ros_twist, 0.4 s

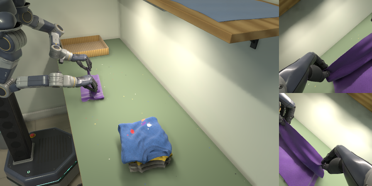R 422 -198 850, 45 14 -88, 84 26 47, 0, tips 12 41 125, 21 52 126, 4 47 125, -13 47 122, -28 49 110. L 430 48 854, 46 -7 -88, -88 12 -47, 0, tips 15 -39 125, 22 -50 126, 4 -48 126, -12 -47 121, -28 -49 109. Base. Camera 336 -1324 1563, 26 79 -56, 95 -30 1

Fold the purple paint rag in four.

right_twist: {linear: {x: 0.064, y: -0.002, z: 0.037}, angular: {x: 0.00, y: 0.00, z: 0.00}}
right_gripper: {position: 0.000}
right_thumb: {thumb_x: 0.000, thumb_y: 0.000, thumb_z: 0.000}
right_index: {index_x: 0.000, index_y: 0.000, index_z: 0.000}
right_middle: {middle_x: 0.000, middle_y: 0.000, middle_z: 0.000}
right_ring: {ring_x: 0.000, ring_y: 0.000, ring_z: 0.000}
right_little: {little_x: 0.000, little_y: 0.000, little_z: 0.000}
left_twist: {linear: {x: 0.066, y: -0.002, z: 0.038}, angular: {x: 0.00, y: 0.00, z: 0.00}}
left_gripper: {position: 0.000}
left_thumb: {thumb_x: 0.000, thumb_y: 0.000, thumb_z: 0.000}
left_index: {index_x: 0.000, index_y: 0.000, index_z: 0.000}
left_middle: {middle_x: 0.000, middle_y: 0.000, middle_z: 0.000}
left_ring: {ring_x: 0.000, ring_y: 0.000, ring_z: 0.000}
left_little: {little_x: 0.000, little_y: 0.000, little_z: 0.000}
cmd_vel: {linear: {x: 0.000, y: 0.000}, angular: {z: 0.000}}
